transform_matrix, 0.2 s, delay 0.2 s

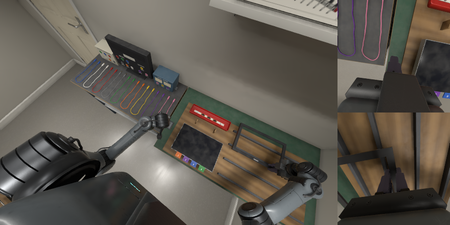R 522 -533 87, -1 -1 -100, -99 -10 1, 17. L 373 162 120, 25 3 -97, 10 -100 0, 0. Base. Camera 206 32 868, 30 21 -93, 58 -82 0
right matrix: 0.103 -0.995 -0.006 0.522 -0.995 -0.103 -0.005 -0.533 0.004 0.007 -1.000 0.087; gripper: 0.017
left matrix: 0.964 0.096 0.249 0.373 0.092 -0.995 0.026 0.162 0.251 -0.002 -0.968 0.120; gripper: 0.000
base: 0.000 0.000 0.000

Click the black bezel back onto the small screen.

right matrix: 0.102 -0.995 -0.007 0.479 -0.995 -0.102 -0.001 -0.470 0.000 0.007 -1.000 0.111; gripper: 0.000
left matrix: 0.964 0.096 0.249 0.373 0.092 -0.995 0.026 0.162 0.251 -0.003 -0.968 0.120
